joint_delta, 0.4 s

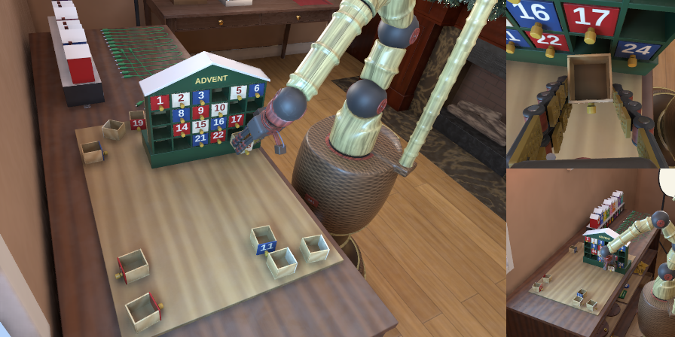R joints 1 -14 46 103 -40 60 126, 419 -157 100, -12 -55 -82, -98 20 1, 49. Torso joints 134. Camera 1095 444 778, -58 -48 -65, -70 70 11

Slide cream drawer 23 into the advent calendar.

R507496502504493495499494
